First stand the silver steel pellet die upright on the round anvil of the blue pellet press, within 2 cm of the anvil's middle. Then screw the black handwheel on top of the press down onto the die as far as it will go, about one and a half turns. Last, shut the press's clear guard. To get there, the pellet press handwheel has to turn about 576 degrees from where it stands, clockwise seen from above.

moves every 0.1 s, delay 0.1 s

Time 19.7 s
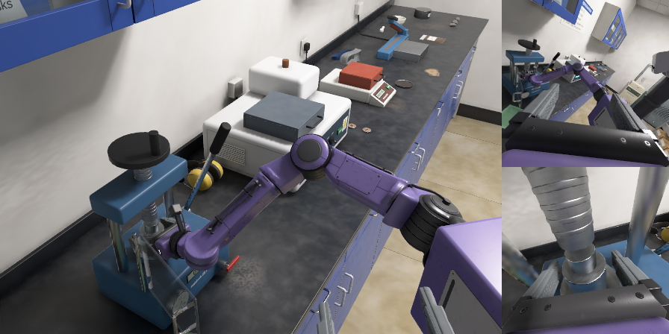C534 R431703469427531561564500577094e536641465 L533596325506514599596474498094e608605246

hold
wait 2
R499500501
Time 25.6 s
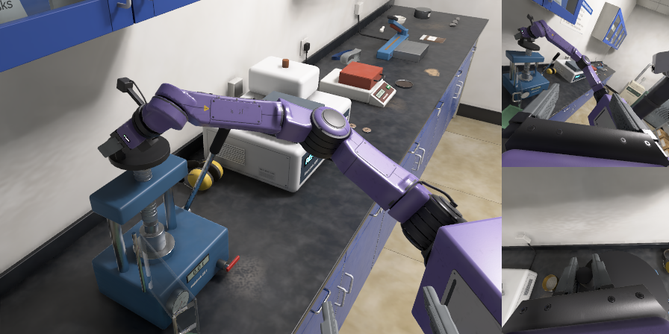C534 R418631460426561528536500593026e536623457 L534596325505514599597474498094e609605246

R482502545
R491502547
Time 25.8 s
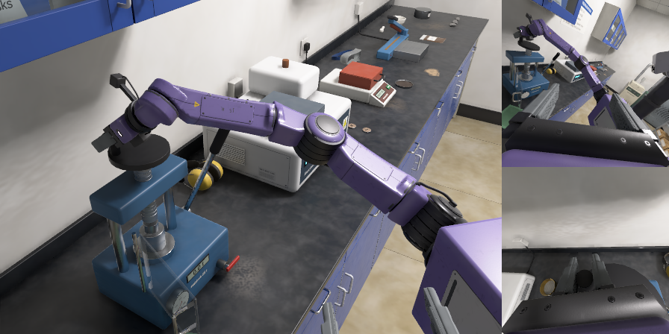C534 R414631466426560528535500593026e534624454 L534596325505514599597474498094e609605246

R502502545
R512503542
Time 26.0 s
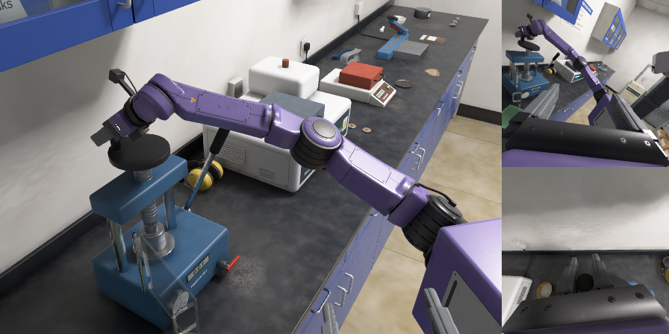C534 R413631472425560528535500594026e533625454 L534596324505514599597474498094e609605246

R524503538
R537503530
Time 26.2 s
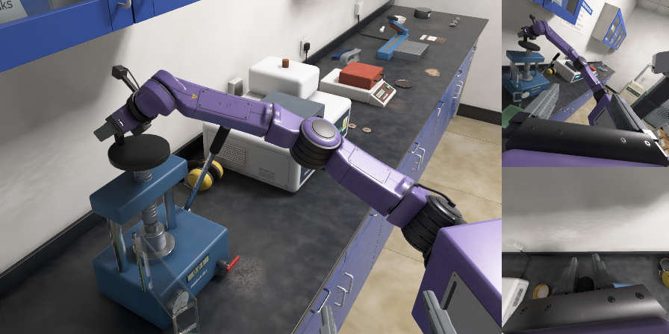C534 R414631476425560529535499594026e534625456 L533596324505514599596474498094e609605246

R548503518
R555503505
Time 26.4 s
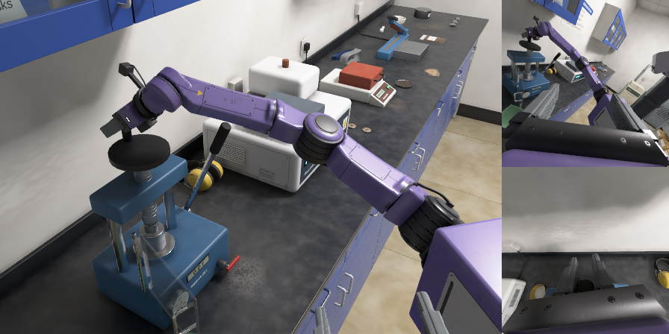C534 R417631480425560529536499593026e539625463 L532596324506514599596473498094e608605246

R554502491
R550502478
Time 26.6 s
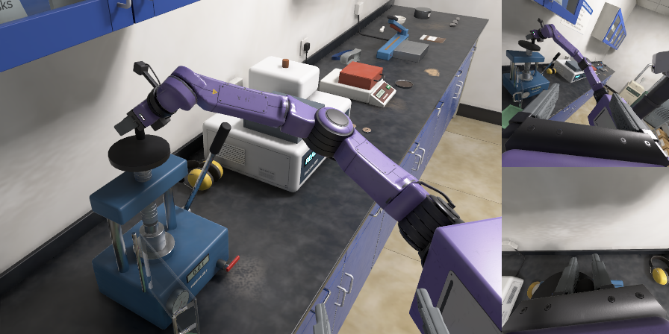C534 R427632482425560529536500593026e550627474 L532596325506514599596473498094e608605246

R542502469
R535502461
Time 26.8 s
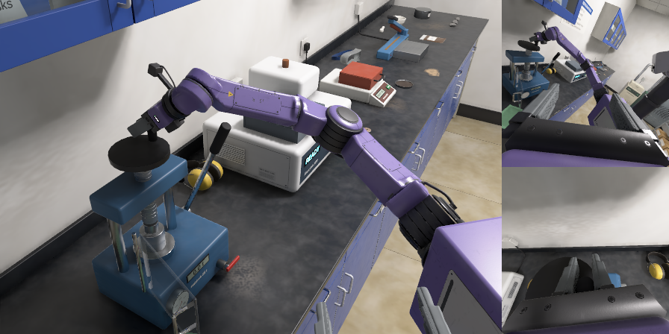C534 R434632479425559529536499593026e554629478 L532596325506514599596473498094e608605246

R526502457
R517502454
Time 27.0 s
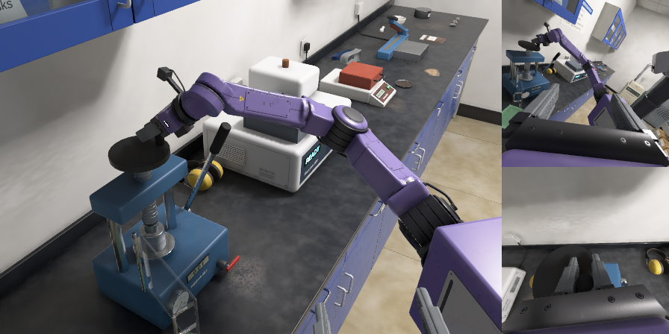C534 R438632475425559529536499593026e555630479 L532596325506514599596473498094e608605246

R507501454
R497501455
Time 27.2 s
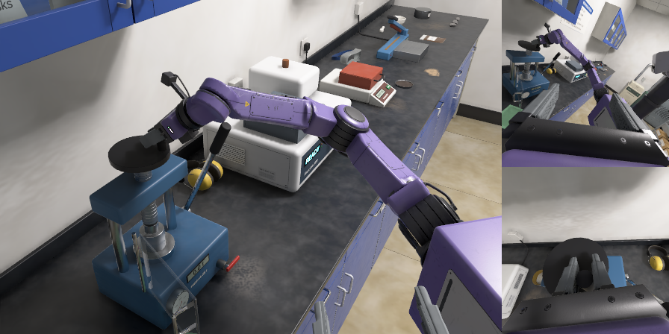C534 R441633467425560529536500593026e555629479 L532596326506514599596473498094e608605246

R486501459
R473501465
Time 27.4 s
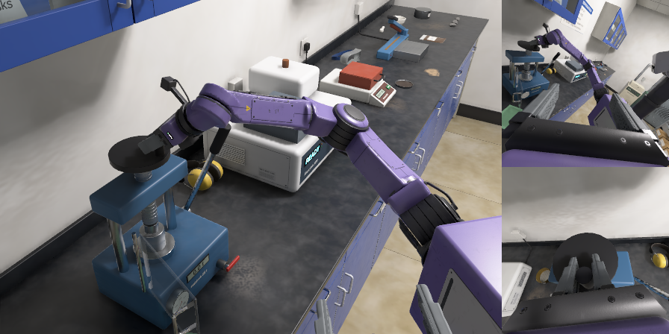C534 R440633462425560529536500593026e553626476 L533596326506514599596474498094e608605246

R461501475500499500500
R451501486
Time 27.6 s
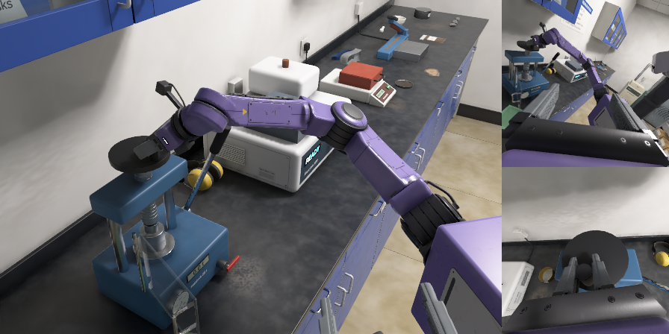C534 R437633457426560529536500593026e549624472 L534596326506514599597474498094e608605246

R446501500
R448501513
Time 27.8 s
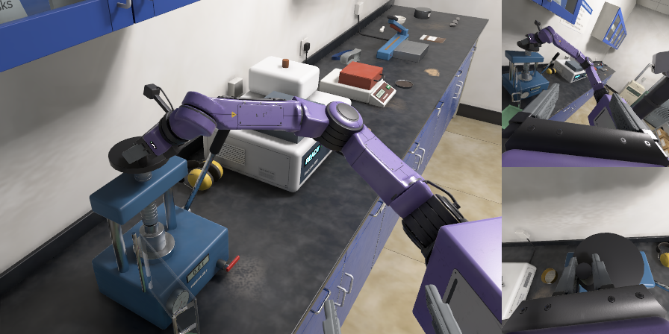C534 R432633455426560529536500593026e546623469 L534596325505514599597474499094e609606246

R454501525
R461501534
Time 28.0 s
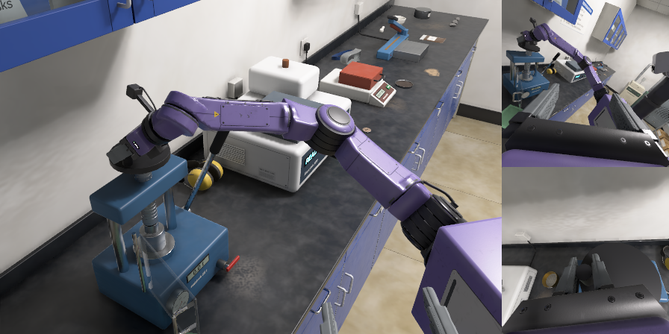C534 R424633456426561529536500593026e541623464 L534596325505514599597474499094e609605246

R470501540
R477501544
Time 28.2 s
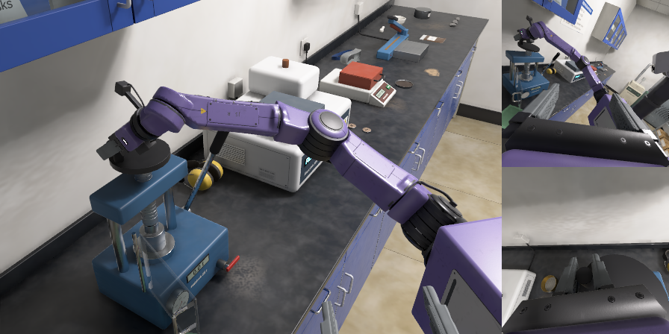C534 R417634462426561528536500593026e535624457 L534596325505514599597474498094e609605246

R487502545
R497502543
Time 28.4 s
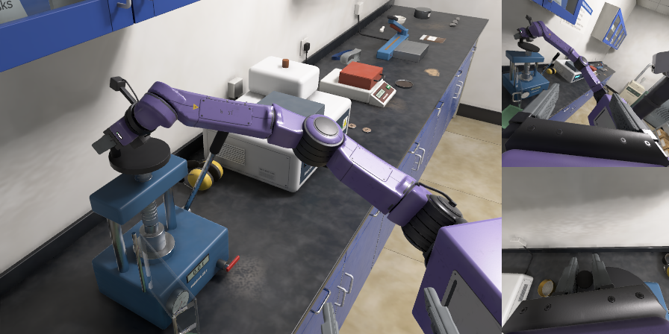C534 R414633468426561528535500594026e534625455 L534596325505514599597474498094e609605246

R505503539
R512503534
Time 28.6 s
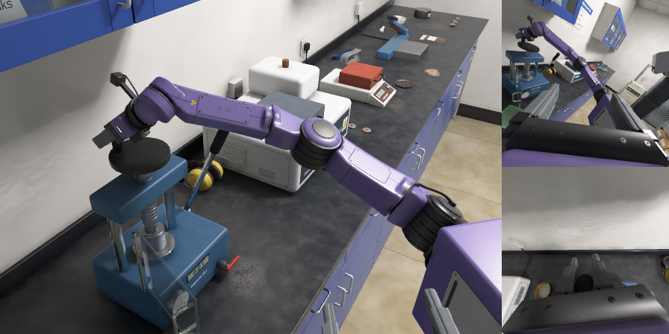C534 R413633472425560528535500594026e534626455 L534596324505514599597474498094e609605246

R516503529
R519502523
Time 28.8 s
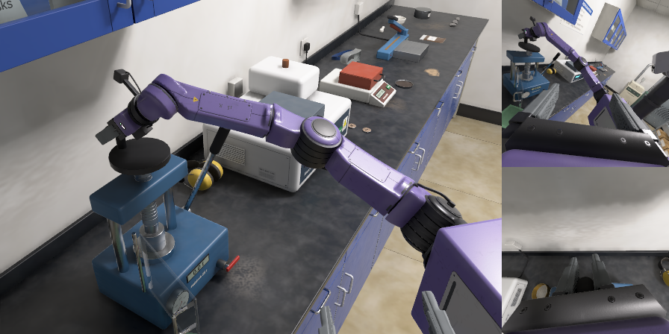C534 R414634476425560528535500594026e536626460 L533596324505514599596474498094e609605246

R520502520
R519502519
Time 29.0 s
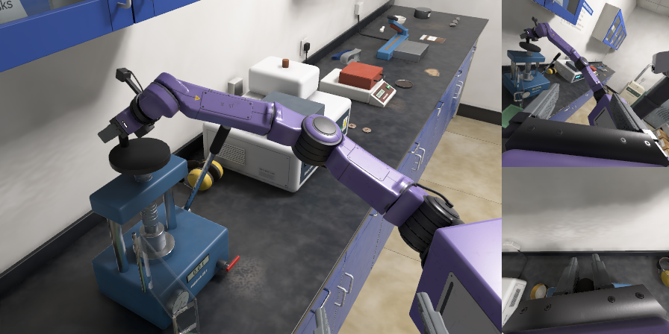C534 R415634477426560529536499593026e538626462 L531597323505513599596473498094e609605246

R518502518
R517501518
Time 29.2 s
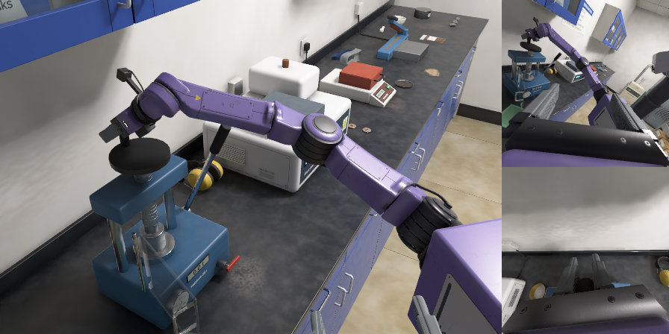C534 R415634478426561529536499593026e538626463 L531597323506513599596473498094e608605246

hold
R508497506499500501500
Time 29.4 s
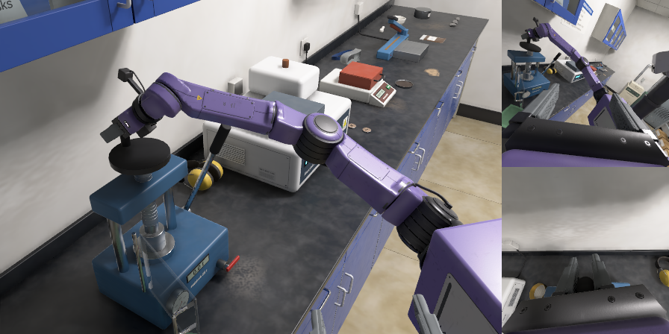C534 R416634478426560529536499593026e539626463 L531597323506513599596473498094e608605246

hold
hold
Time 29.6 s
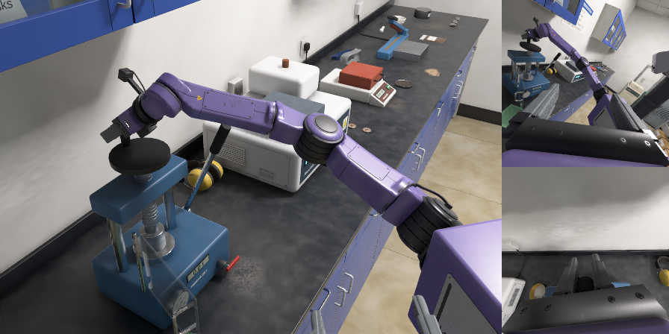C534 R416634478426561529537500593026e538626462 L531597324506513599596473498094e608605246

R508497507
R508497506
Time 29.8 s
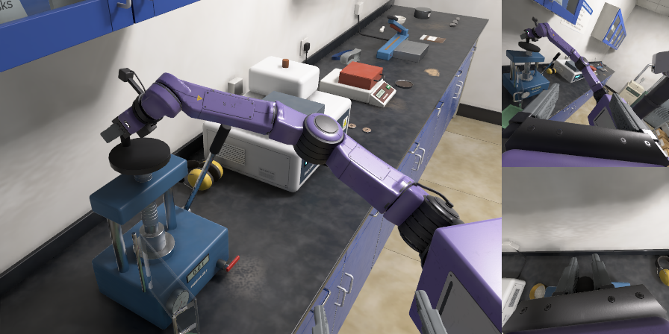C534 R416634478426560529537500593026e538626462 L532596325506514599596473498094e608605246

R507497506
R506497505
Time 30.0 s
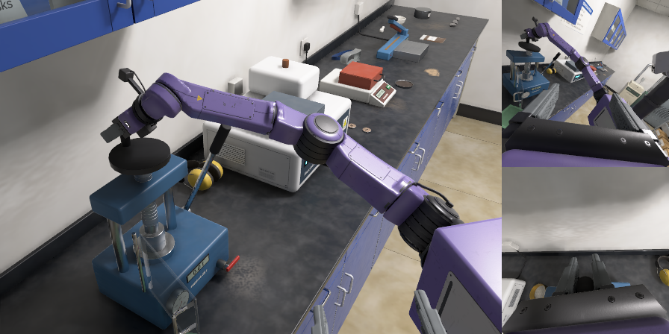C534 R416634478426560529537500593026e538626461 L532597324506514599596473498094e608605246

L506498504
R505497505
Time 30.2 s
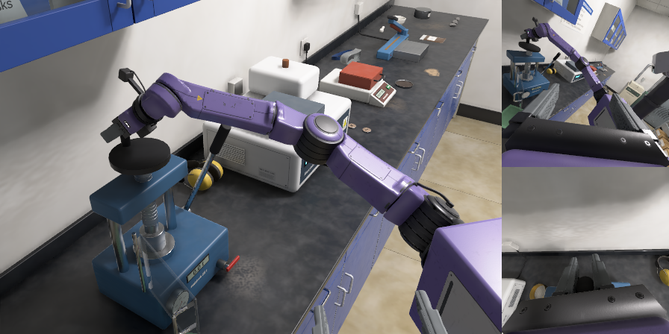C534 R416634478426560529537500593026e538626461 L532596325506514599596473498094e608605246

R504497504
R503498503
